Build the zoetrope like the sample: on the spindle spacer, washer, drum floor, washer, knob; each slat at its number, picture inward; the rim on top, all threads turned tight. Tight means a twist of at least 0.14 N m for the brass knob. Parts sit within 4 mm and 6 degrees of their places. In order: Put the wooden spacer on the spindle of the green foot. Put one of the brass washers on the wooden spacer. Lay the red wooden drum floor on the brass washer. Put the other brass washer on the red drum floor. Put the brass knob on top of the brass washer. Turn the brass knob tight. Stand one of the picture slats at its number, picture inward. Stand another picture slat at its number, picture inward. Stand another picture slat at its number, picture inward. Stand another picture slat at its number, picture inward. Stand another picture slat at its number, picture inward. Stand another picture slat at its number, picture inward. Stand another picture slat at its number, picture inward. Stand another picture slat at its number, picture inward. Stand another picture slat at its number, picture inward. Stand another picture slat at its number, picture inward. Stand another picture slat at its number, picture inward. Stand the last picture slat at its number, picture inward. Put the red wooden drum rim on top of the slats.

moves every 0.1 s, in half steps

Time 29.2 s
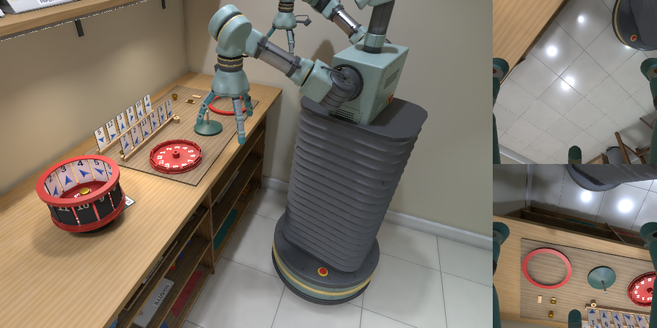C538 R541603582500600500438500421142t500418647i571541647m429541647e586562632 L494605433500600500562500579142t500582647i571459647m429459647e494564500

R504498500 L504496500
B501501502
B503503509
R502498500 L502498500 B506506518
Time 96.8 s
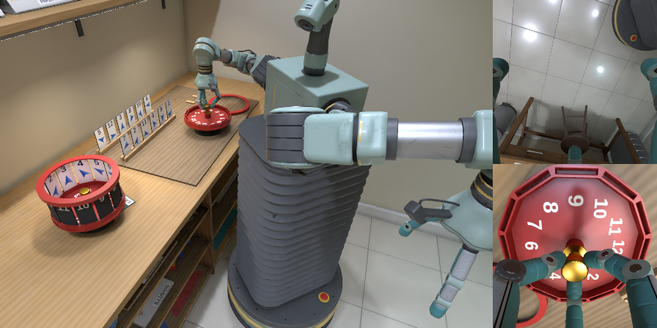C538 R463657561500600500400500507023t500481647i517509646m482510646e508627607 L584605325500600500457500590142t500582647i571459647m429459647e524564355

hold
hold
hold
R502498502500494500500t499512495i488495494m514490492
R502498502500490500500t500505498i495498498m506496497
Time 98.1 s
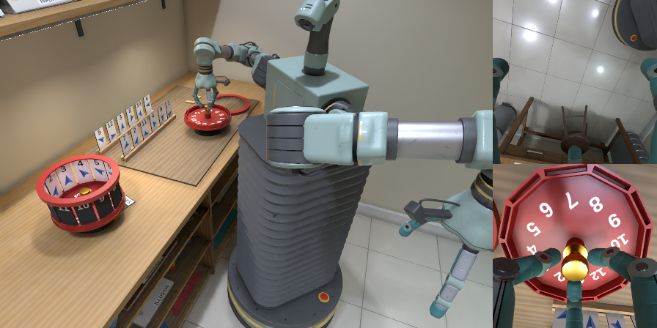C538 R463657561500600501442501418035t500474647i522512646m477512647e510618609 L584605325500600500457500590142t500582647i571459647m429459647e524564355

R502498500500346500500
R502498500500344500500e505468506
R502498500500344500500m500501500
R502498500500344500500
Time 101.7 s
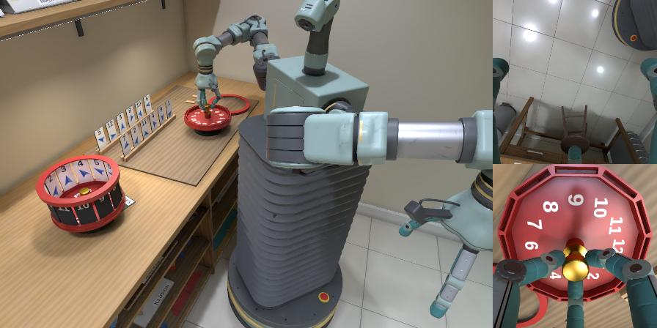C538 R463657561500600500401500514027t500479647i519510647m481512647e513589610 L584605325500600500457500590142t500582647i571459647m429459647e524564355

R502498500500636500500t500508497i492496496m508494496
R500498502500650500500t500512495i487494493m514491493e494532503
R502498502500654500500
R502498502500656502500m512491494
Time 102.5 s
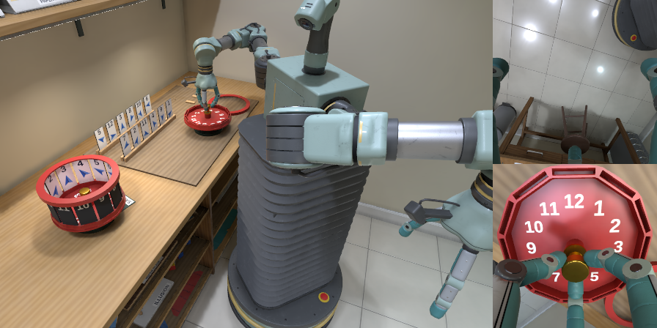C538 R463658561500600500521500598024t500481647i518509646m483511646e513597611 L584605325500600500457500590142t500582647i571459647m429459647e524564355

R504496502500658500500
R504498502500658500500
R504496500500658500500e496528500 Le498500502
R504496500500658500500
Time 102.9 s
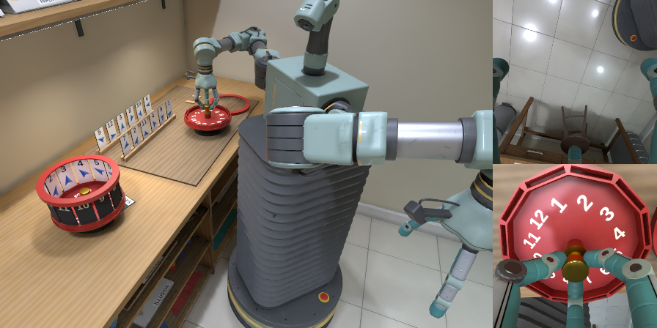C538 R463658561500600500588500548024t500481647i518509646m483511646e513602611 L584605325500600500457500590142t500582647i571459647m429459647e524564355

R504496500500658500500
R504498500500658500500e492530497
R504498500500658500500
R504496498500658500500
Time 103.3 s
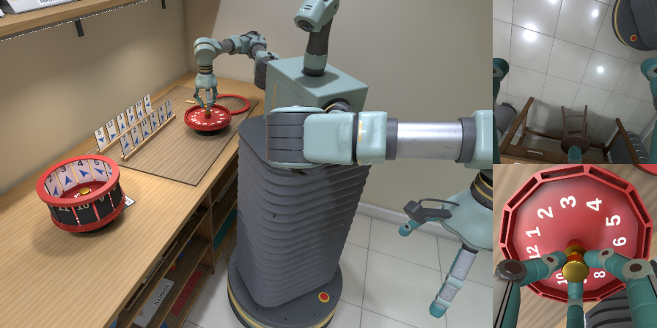C538 R463658561500600500594500466024t500481647i518509646m483511646e513606611 L584605326500600500457500590142t500582647i571459647m429459647e524564355

R504496498500658500500i482494491e494532499
R504496498500658500500
R504496498500658500500
R504498498500658500500e487532493
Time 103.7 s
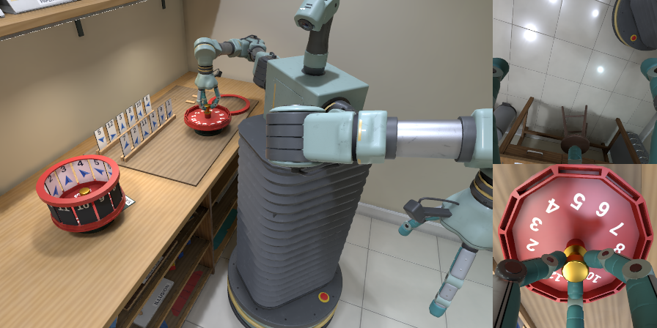C538 R463658561500600500536500407024t500481647i517510646m482511646e512611611 L584604326500600500457500590142t500582647i571459647m429459647e524564355

R502496498500658500500
R502496498500658500500e489538495
R502496498500658500500
R502496498500658502500
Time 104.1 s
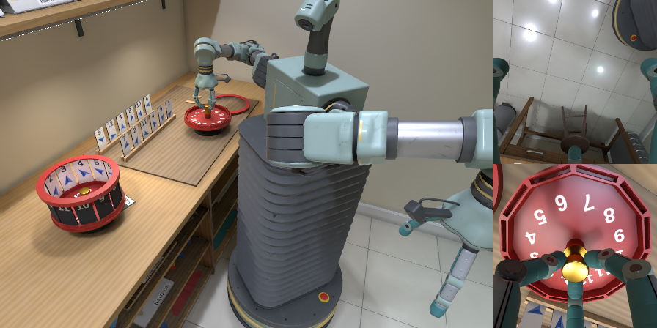C538 R464658561500600500453500411024t500481647i517510646m482511646e511616610 L584604326500600500457500590142t500582647i571459647m429459647e524564355

R500496498500658502500e489536493
R500496498500650502500
R500496500498612500500
hold
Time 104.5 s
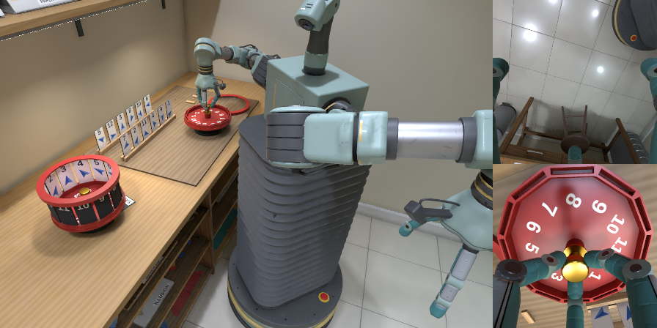C538 R464658561500600500406500466024t500481647i517510646m482511646e510621609 L584605325500600500457500590142t500582647i571459647m429459647e524564355

hold
Ri482495491
hold
hold
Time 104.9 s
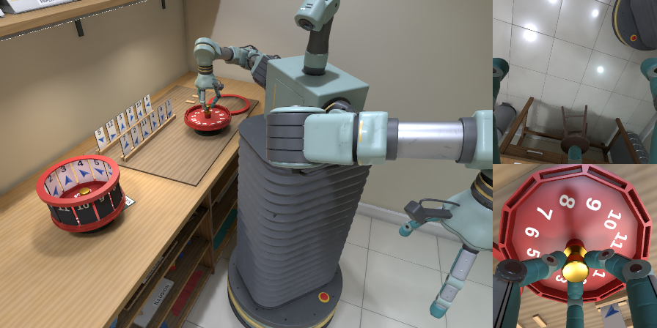C538 R464658561500600500404500473024t500481647i517510646m482511646e510622608 L584605325500600500457500590142t500582647i571459647m429459647e524564355

R500496500500496502500t500510495i486495493m512492494
R498496500500490502500t500503498i495498498m504497498
R498496500500480502500t500499500i501500500m499500500
R500496500500466500500t500498500i502501500m499501500
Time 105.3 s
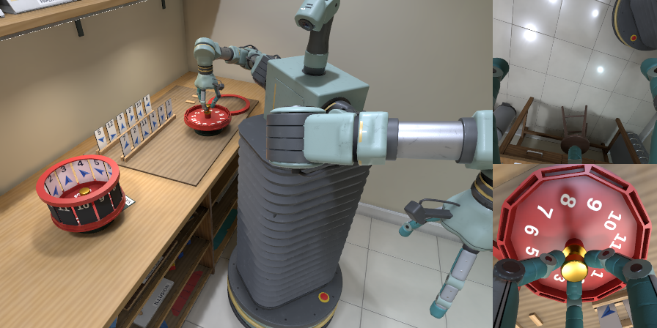C538 R463658561500600500405500468027t500479647i518510647m480510647e510622608 L584605325500600500457500590142t500582647i571459647m429459647e524564355

R500498500502430500500t500498500i503502500m498502500e498484504
R500498502502392500500t500497500i504503500m497503500
R500498502500364500500t500496499i503502500e503474506
R502498500500350500500m499501500
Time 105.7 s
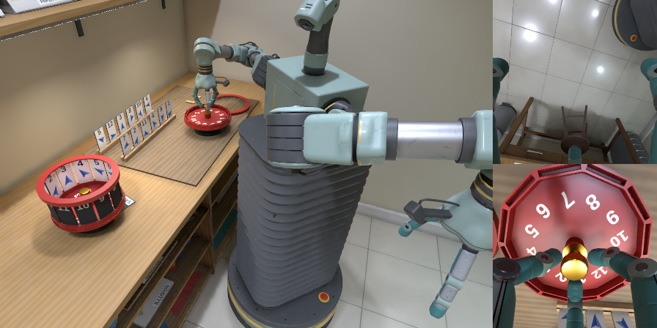C538 R463658561500600500437500422035t500475647i522513646m478513647e510618609 L584605325500600500457500590142t500582647i571459647m429459647e524564355

R504498500500344500500
R502496500502342500500e503464506
R502498500502342500500
R502498500502342500500t500501500
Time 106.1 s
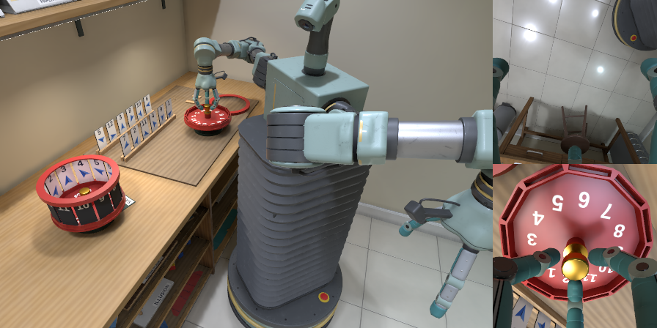C538 R463658561500600501517501401036t500474646i522513646m478513647e511613610 L584605325500600500457500590142t500582647i571459647m429459647e524564355

R502498500500342500500e504470504
R502498500500342500500
R502498500500342500500e500474500
R502498502502344500500
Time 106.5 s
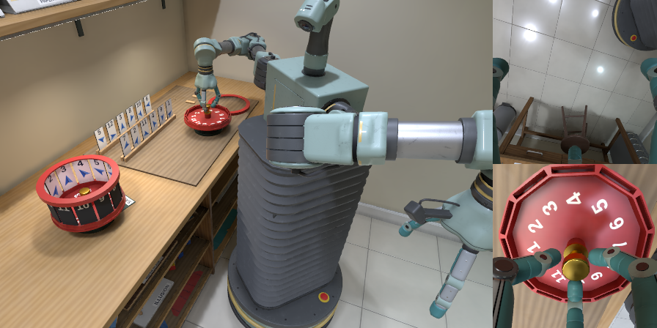C538 R463658561499600500579501439035t500475646i522513646m478513647e512608611 L584605325500600500457500590142t500582647i571459647m429459647e524564355

R502498502502344500500e500474500
R502496500502342500500
R502496500500342500500
R504498500500342498500e500474500
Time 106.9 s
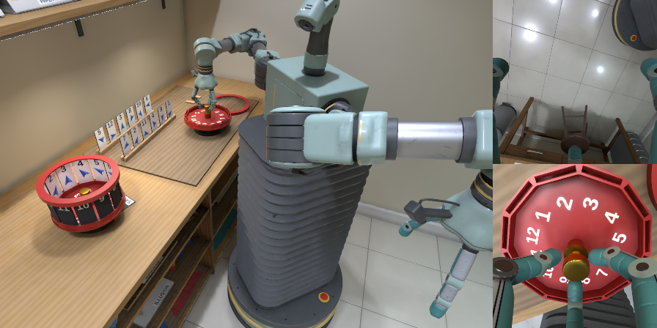C538 R463658561499600501595501530035t500475646i522513646m478513647e513603611 L584605325500600500457500590142t500582647i571459647m429459647e524564355

R502498502500342500500
R502498500500342500500
R502498502500342500500e500474498
R502498500502342500500
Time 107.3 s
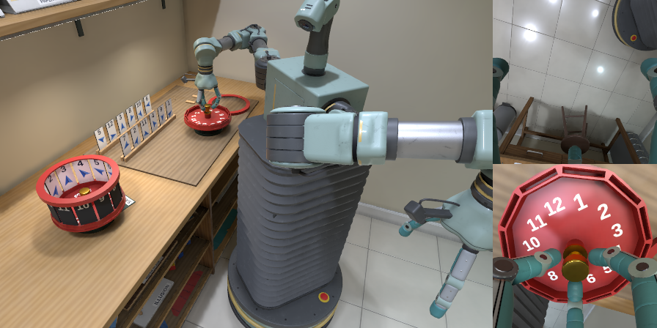C538 R463658561500600500540500591035t500475646i522513646m478513647e513599611 L584605325500600500457500590142t500582647i571459647m429459647e524564355

R502498500502342500500e496478498
R502496500502342500500
R502496500500342500500e500478498
R502498500500342500500
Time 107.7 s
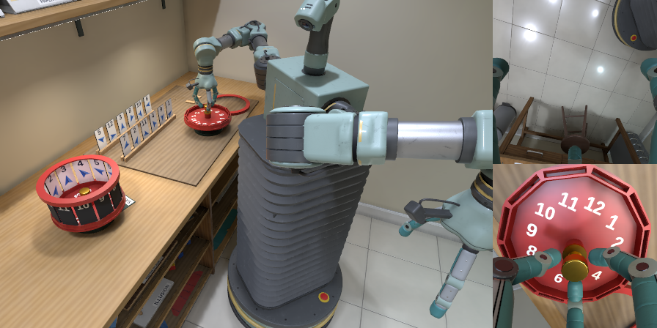C538 R463658561499600500458499591035t500475646i522513646m478513647e513595611 L584605325500600500457500590142t500582647i571459647m429459647e524564355

R502498500500342500500
R502498502502342498500e494478497
R502498502502342500500
R502498500500350500500
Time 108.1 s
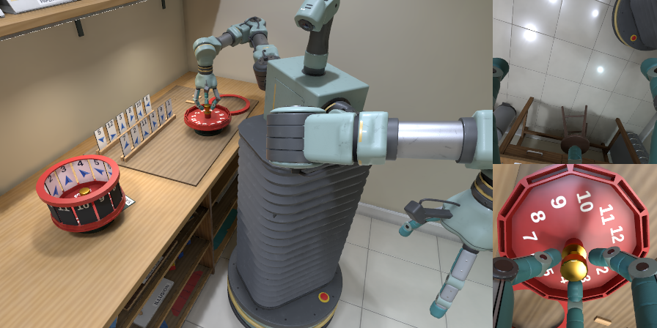C538 R463658561499600501404499528035t500475646i522513646m478513647e513591610 L584605325500600500457500590142t500582647i571459647m429459647e524564355

R502498500500390500500
R502498500500436500500
hold
hold
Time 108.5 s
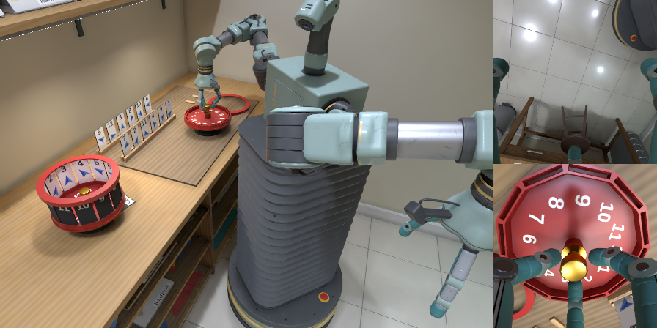C538 R463658561499600500400499491035t500475646i522513646m478513647e513588610 L584605325500600500457500590142t500582647i571459647m429459647e524564355

hold
hold
R504498502500504500500t500503500i497498500m504497500
R504498502500510500500t500504500i496498500
R504498502500520500500t500504500i496498500m505497500
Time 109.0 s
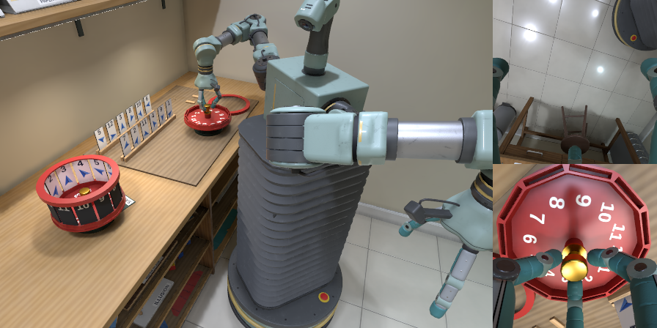C538 R463658561499600500400499492030t500477646i520512646m480511647e513588610 L584605325500600500457500590142t500582647i571459647m429459647e524564355

R502498500500532500500t500504500i496498500m505497500e496514502
R502498500500568500500t500502500i496498500m501500499
R502498500500606500500t500503498i494497497m506496496
R502498500500636500500t500508496i488494494m512491493e494528503
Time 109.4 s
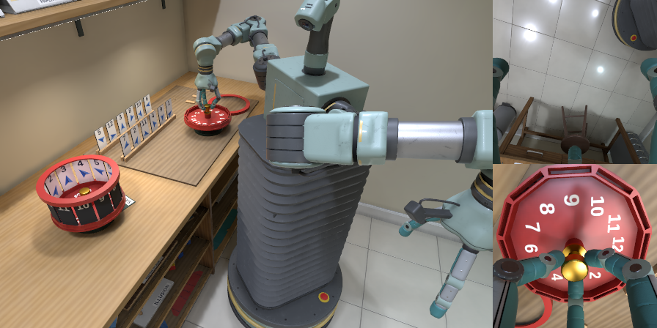C538 R463658561500600500402500522026t500479646i518510647m482512647e513590610 L584605325500600500457500590142t500582647i571459647m429459647e524564355

R502498502500650500500t500510495i486493492m515489492
R502496500500656500500t500508497i489495494m511491494
R504496500500658500500t500507497i489496495e496526502
R504496500500658500500
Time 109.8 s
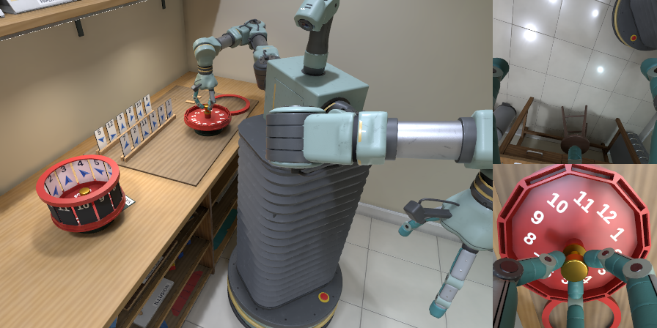C538 R463658561500600501450500586024t500480646i518509646m483511646e513594610 L584605325500600500457500590142t500582647i571459647m429459647e524564355

R504496500500658500500t500509497i487495494m512491494e494532501
R502496500500658500500t500509496i486495493m513490493
R502496500500658500500t500511495i484494492m514489492
R504496500500658500500m515488492e496526500
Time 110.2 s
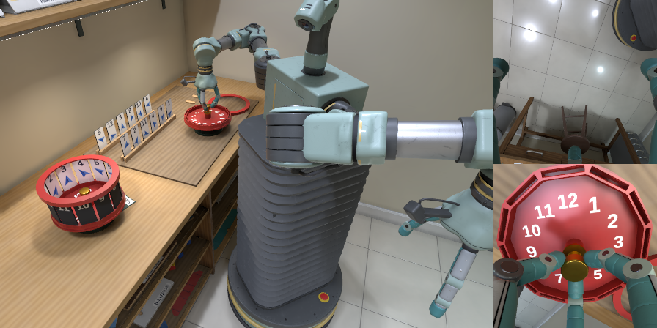C538 R463658561501600500532500595024t500480646i517509646m483511646e513598611 L584605326500600500457500590142t500582647i571459647m429459647e524564355

R504496500500658500500i484494492
R504496500502658500500e494528501
R502496500502658500500
R502496500502658500500e494530499 Le498502500
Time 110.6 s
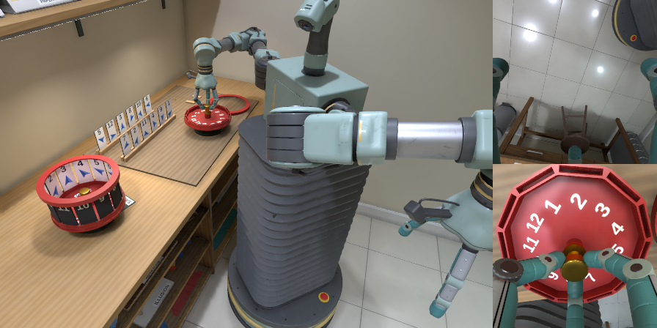C538 R463658561501600500592499539024t500480646i517509646m483510646e513602611 L584605326500600500457500590142t500582647i571459647m429459647e524564355

R502496500500658500500
R502496500500658500500
R502498500500658500500e494530497
R502496500502658500500
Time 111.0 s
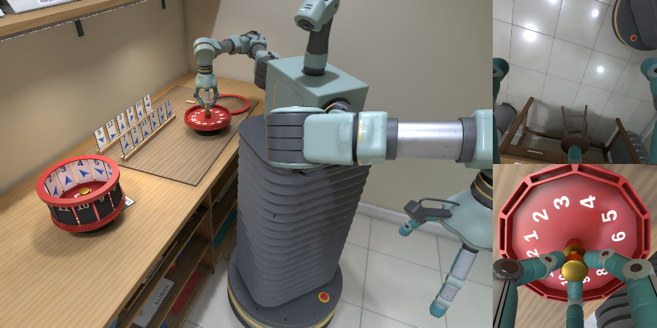C538 R463658561501600499590499456024t500480646i517509646m483510647e513607611 L584605325500600500457500590142t500582647i571459647m429459647e524564355

R502496500502658500500e494534499
R502496500502658500500
R502498500500658500500e489534493
R502498500500658500500
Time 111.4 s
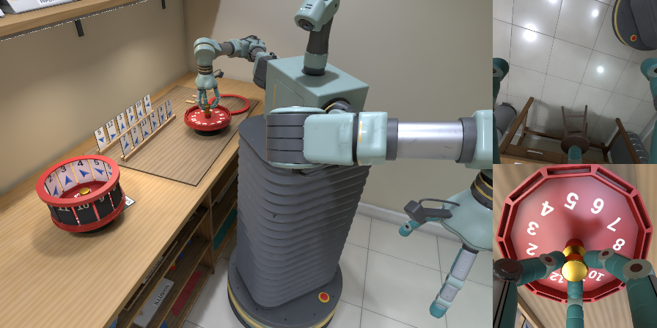C538 R463658561500600500536500407024t500480646i517509646m483510647e512612610 L584605325500600500457500590142t500582647i571459647m429459647e524564355

R502496500500658500500e491536495
R502496500502658500500
R502496500502658500500
R502498500500658500500e487536491
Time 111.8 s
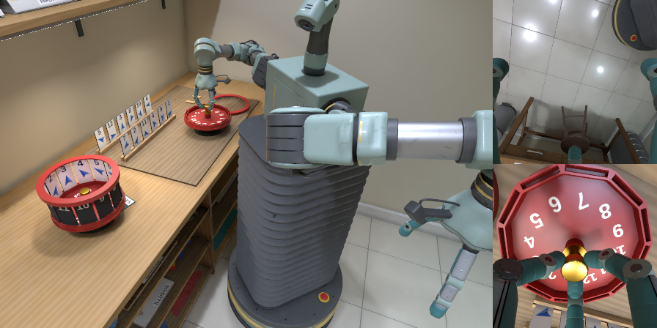C538 R463658561500600500444500417024t500480646i517509646m483510647e511617610 L584605325500600500457500590142t500582647i571459647m429459647e524564355

R502496500500650500500
R502496500500610500500
R502496502500566500500
Ri483495492m515488491
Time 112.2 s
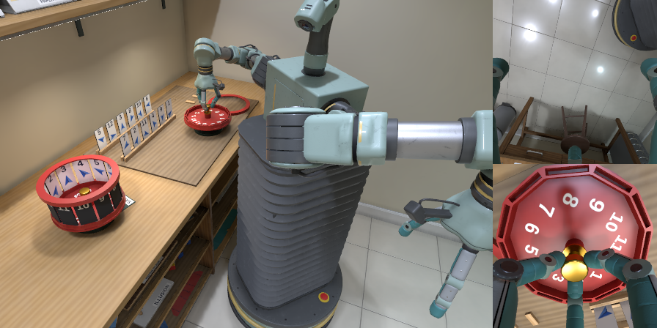C538 R463658561500600500406500465024t500480646i517509646m483510647e510621609 L584605325500600500457500590142t500582647i571459647m429459647e524565355

hold
hold
hold
R502496500500494500500t500508497i488496495m511491494
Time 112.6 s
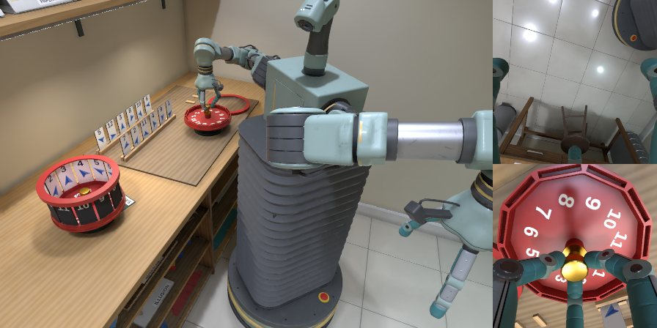C538 R463658561500600500404500473024t500480646i517510646m483510647e510622609 L584605325500600500457500590142t500582647i571459647m429459647e524565355

R502496500500488500500t500503499i496498498m504497498
R504496500500480500500t500499500i501500500m499500500
R502498502500466500500t500498500i502501500m499501500
R502498502500430500500t500497500i503501500m498502500e502488502
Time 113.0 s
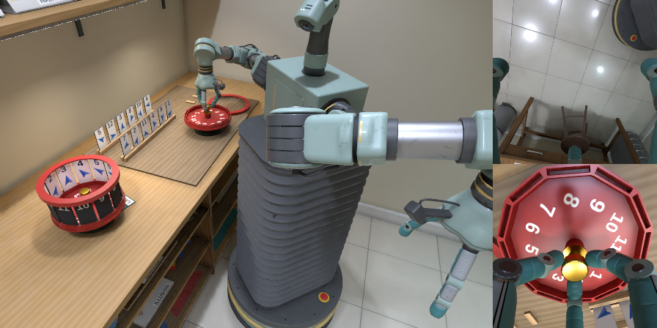C538 R463658561500600500408500461028t500478646i519511646m480511647e510621609 L584605325500600500457500590142t500582647i571459647m429459647e524565355

R502498500500392500500i502501500
R502498500500364500500
R502498500500350500500t500499500i501501500m498501500e507468507
R502498500500344500500t500499500i502501500
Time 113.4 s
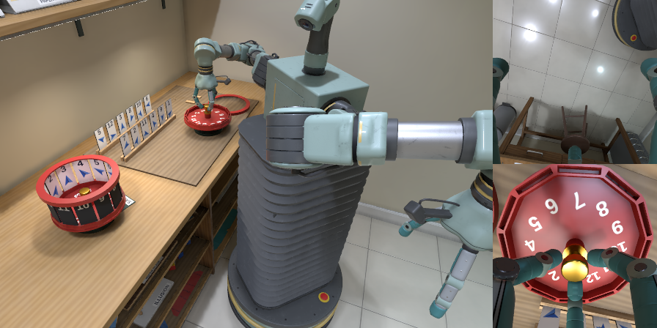C538 R463658561500600500455500411033t500476646i521512646m479513647e511617610 L584605325500600500457500590142t500582647i571459647m429459647e524564355

R502496500498340500500t500499500
R502498500500340500500e507468507
R502498500500340500500t500499500
R502498500500340502500e504472504
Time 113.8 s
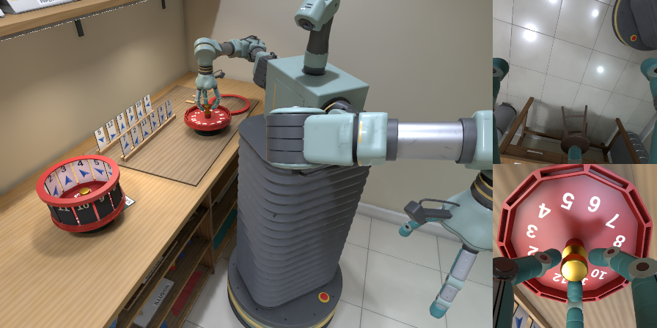C538 R463658561500600500539500408035t500475646i522513646m478513647e512611610 L584605325500600500457500590142t500582647i571459647m429459647e524564355

R502498500500340500500
R502496500500340500500e502472504
R502498502500340500500
R502498502498340500500e500472502
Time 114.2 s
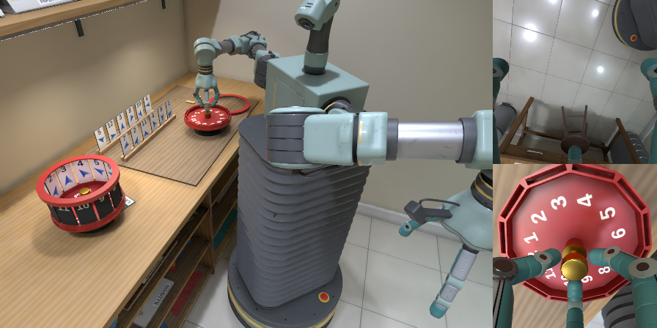C538 R463658561500600500595500470035t500474646i522513646m478513647e513606611 L584605325500600500457500590142t500582647i571459647m429459647e524564354

R502498502498340500500
R502498500498340502500e502474500
R502496500500340502500
R502496500500340502500e500474500
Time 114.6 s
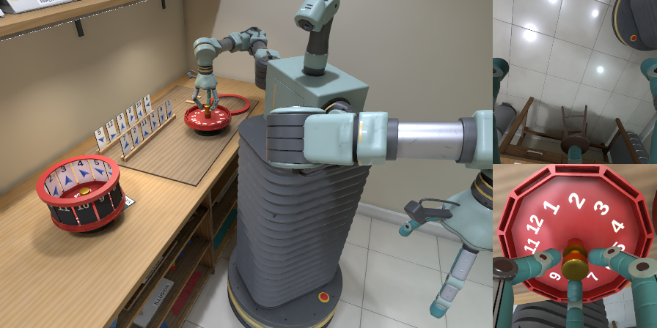C538 R463658561500600499585500553035t500474646i522513646m478513647e513602611 L584605325500600500457500590142t500582647i571459647m429459647e524564355

R502498500500340502500
R502498500500340500500e498480500
R502498500500340500500
R502498500500340500500
